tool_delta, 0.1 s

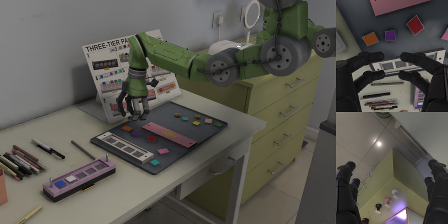R 425 512 1522, 0 100 0, -100 0 -2, 126, tips 18 -74 147, 18 74 147, -18 74 147, -18 -74 147. L -87 613 1184, -10 99 -8, 60 -1 -80, 24, tips 18 20 131, 18 -20 131, -18 -20 130, -18 20 130. Base. Camera 695, 3 44 90, 100 -6 0

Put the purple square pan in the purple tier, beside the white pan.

R500500500500500500500 L513495513500501500499t500500500i500500500m500501500r500499500 B500500500
